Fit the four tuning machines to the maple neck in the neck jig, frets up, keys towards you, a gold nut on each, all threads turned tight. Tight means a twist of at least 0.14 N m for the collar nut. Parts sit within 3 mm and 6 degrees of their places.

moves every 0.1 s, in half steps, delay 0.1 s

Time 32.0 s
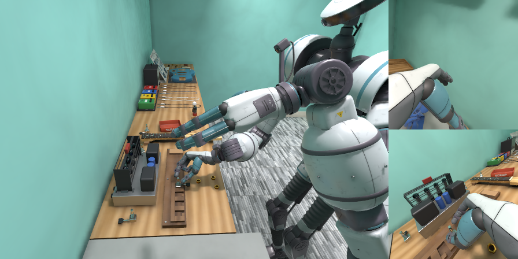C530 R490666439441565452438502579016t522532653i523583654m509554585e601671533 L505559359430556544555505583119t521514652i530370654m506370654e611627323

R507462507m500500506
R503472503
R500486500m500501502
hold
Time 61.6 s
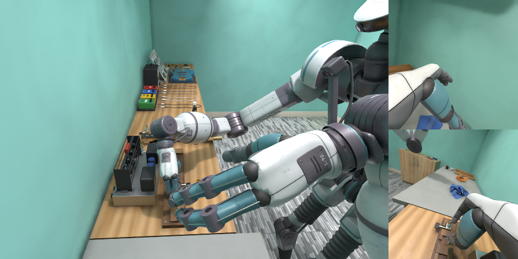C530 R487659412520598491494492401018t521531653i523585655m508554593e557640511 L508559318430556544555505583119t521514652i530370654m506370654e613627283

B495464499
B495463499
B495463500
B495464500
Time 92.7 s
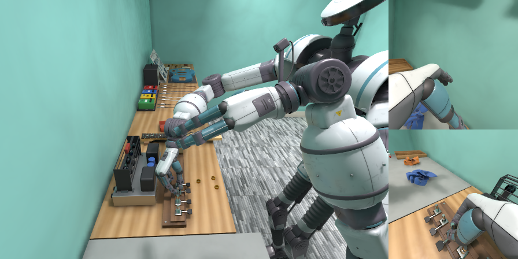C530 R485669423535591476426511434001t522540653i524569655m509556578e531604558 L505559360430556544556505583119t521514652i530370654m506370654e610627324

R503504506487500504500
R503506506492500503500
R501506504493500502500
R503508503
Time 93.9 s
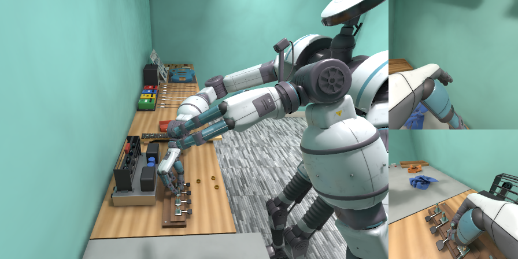C530 R486670425532589468426502433002t522540653i525570655m509556578e536608564 L505559360430556544556505583119t521514652i530370654m506370654e610627324

R500500500500502500500t500499500
R500500500500500500500t500499500i500501500
Rt500498500i499502500
R500496500500498500500t500494500i499508500m500500502
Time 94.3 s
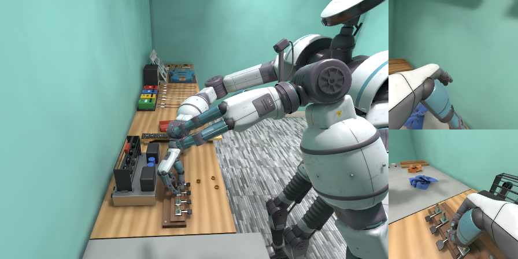C530 R486671425532589468426502433005t522538653i524571655m509556578e536608564 L505559360430556544556505583119t521514652i530370654m506370654e610627324

R499490501t500492500i498512500m500499506
R496482504i499511500m500497507e494484503
R494474506t500497500m500499508
R493464507t500501500
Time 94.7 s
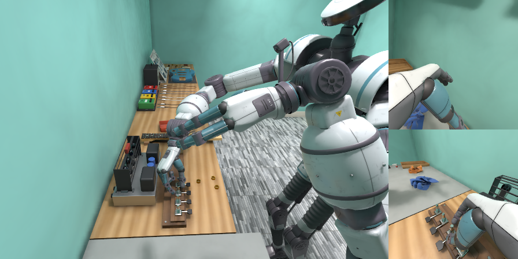C530 R486668425532589468427502432017t521531653i523583655m509553585e535607564 L505559360430556544556505583119t521514652i530370654m506370654e610627324

R494460509t500501500m500501505
R505458515
R523464522m500500503
R533472526m500500503
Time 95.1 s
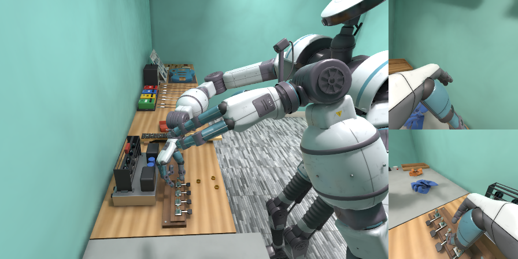C530 R485660427532589468426502432017t521531653i523584655m509554590e535603567 L505559360430556544556505583119t521514652i530370654m506370654e611627324

R532474525
R521484515
hold
hold
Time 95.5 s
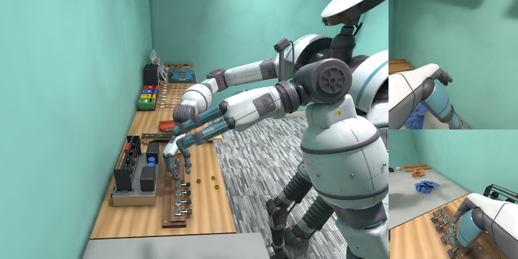C530 R492655432532589468426502432017t521531653i523584655m509554593e538600574 L505559360430556544556505583119t521514652i530370654m506370654e611627324

hold
hold
Rt500497501i500505501m499500503
Rt499485503i500518503m499503520
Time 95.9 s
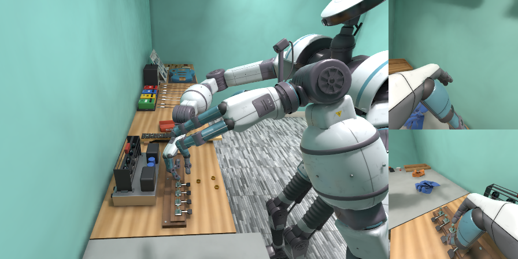C530 R492655432532589468427502432017t521531653i523585655m509554593e538600574 L505559360430556544556505583119t521514652i530370654m506370654e611627324

Rt500471502i501532501m497526547
R500500500t501467499i505536497m497554553
Rt501470496i507526496m498564538
Rm500550514
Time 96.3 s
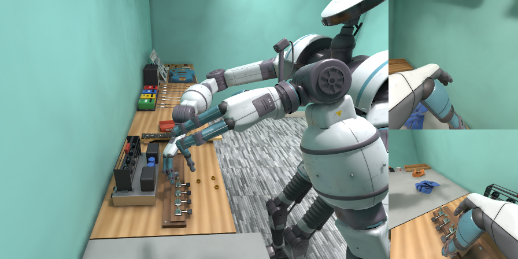C530 R492655432532589468427502432086t521500655i526621655m505591649e538600574 L505559360430556544556505583119t521514652i530370654m506370654e611627324

Rm501526502
Rm500511499
R499500501t500504501i500499500m500500499
R496500521503494503500t500508501i500496501m500494499
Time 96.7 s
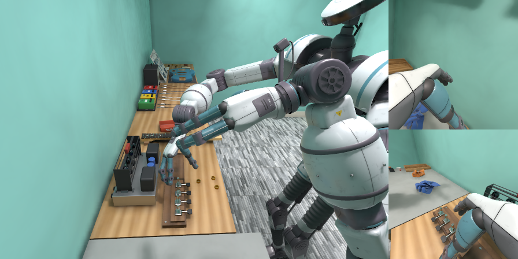C530 R492655432532589468427502432119t522487652i530629654m506629655e538600574 L505559360430556544556505583119t521514652i530370654m506370654e611627324

R492500548504488504500t500511501i500493501m500491500e506478528
R487498574506482506500t499510500i500491500m500490500e513470541
R485498591507478510500t499510500i500490500m500490500e521474548
R482496597507476510500t500510500i500490500m500489500e525476549
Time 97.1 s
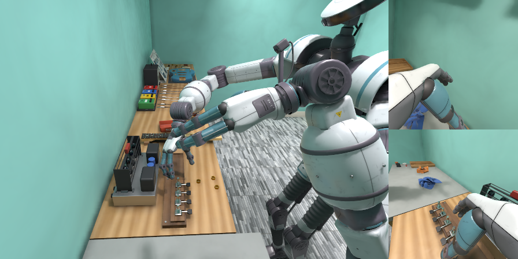C530 R490655444532591475434502425098t522500653i530619655m506618654e540597579 L505559360430556544556505583119t521514652i530370654m506370654e610627324

R485502596507474510500t500506500i500490500m500489500e528480546
R483498598507474510500t500505500i500490500m500495500e528480543
R483500598507476510500t500504500i500495500m500495500e529480542
R485502599507476510500i500496500e529484539
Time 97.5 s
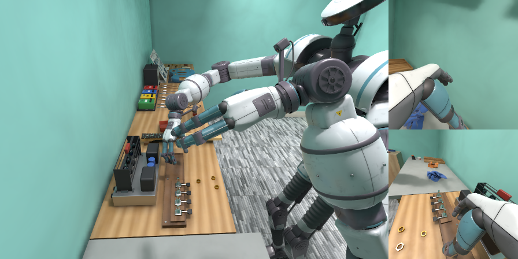C530 R486655466527595485449501414078t521508653i530607655m506607654e546592590 L505559360430556544556505583119t521514652i530370654m506370654e610627324

R483498598506476511500t500501500i500499500m500499500e529484539
R485500599506474511500t500504500i500496500m500499500e529484536
R485500599504474513500t500501500i500499500e529486533
R483496598503476511500t500502500i500498500m500498500e529484533
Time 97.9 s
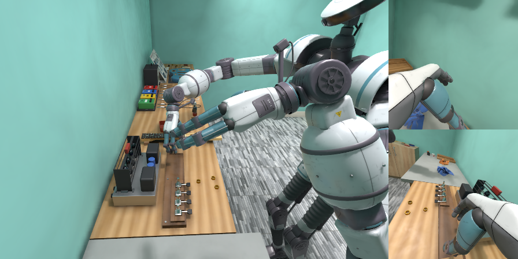C530 R483655487521598493465501406072t521512653i530604655m506605654e552589598 L505559360430556544556505583119t521514652i530370654m506370654e611628324

R486502598503476511500t500499500i500501500m500499500e527486529
R485500599503476511500
R483498598504476513500m500501500
R485504599503474511500
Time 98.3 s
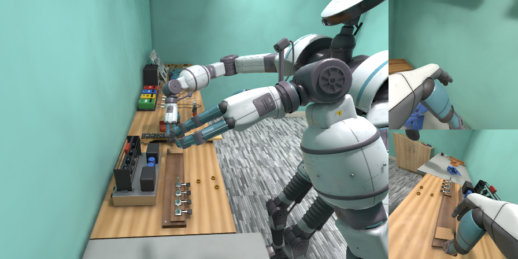C530 R479655509512599498482500402072t522512653i530604655m506604654e559585605 L505559360430556544556505583119t521514652i530370654m506370654e611627324

R485500599502474513500
R486500598502476513500e523484522
R486502592500478511500e519484518
R488518567500484508500
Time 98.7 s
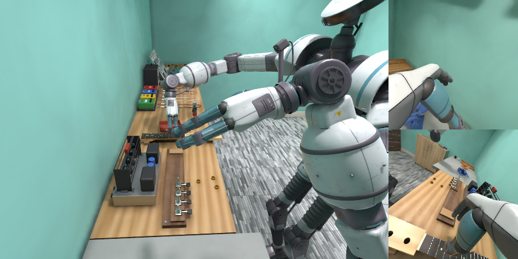C530 R476655531502600500501500400072t522511653i530604655m506604654e565583611 L505559360430556544556505583119t521514652i530370654m506370654e611627324

R495536534501492504500
R499534510
R499514501
hold
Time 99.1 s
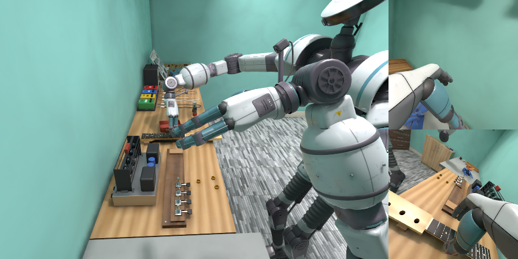C530 R474661537500600500507500400072t521511653i530604655m506604654e567584611 L505559360430556544556505583119t521514652i530370654m506370654e611627324

hold
hold
hold
hold
R510518501t500503500i500497500m500497500
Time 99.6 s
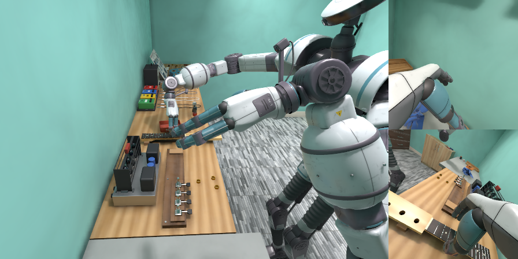C530 R474661537500600500507500400072t521511653i530604655m506604654e567584611 L505559360430556544556505583119t521514652i530370654m506370654e611627324

R523536502t500505500i500495500m500495500
R530548504i500495500m500495500
R527548504t500504500i500496500m500495500
R523542502499498499500t499500500i500499500m500499500
